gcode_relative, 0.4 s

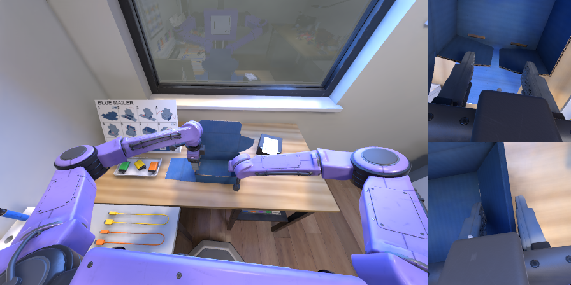R 507 -75 48, 50 1 -87, 3 -100 1, 39. L 495 126 87, 0 0 -100, -100 -3 0, 60. Base. Head 5 50. Camera 122 7 685, 64 6 -76, 9 -100 0

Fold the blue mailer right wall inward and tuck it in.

T1 G91 G1 X0.1 Y-6.6 Z-7.7 A0.1 B-0.3 C0.0 S19.5
T2 G91 G1 X0.0 Y0.0 Z0.0 A0.0 B0.0 C0.0 S61.2
